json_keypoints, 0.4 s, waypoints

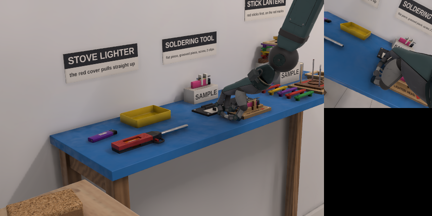R 446 289 -2, -1 33 -94, 98 19 5, 4, tips 18 33 106, 18 59 108, 7 44 68. Base. Camera -535 919 391, 88 -39 -29, -41 -91 -4
{"arm": {"points": [447.4, 249.2, 111.3, 434.1, 287.1, -2.4, 457.5, 291.6, -1.1], "thumb": [18.2, 32.5, 105.9], "index": [18.3, 59.0, 107.7], "middle": [6.8, 43.8, 68.3]}, "base": [0.0, 0.0, 0.000]}

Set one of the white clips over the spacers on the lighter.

{"arm": {"points": [448.3, 245.7, 110.5, 435.6, 282.8, -3.5, 457.4, 287.0, -2.4], "thumb": [18.0, 33.4, 105.7], "index": [19.2, 56.7, 106.3], "middle": [6.7, 43.9, 68.6]}, "base": [-0.1, 0.0, 0.001]}
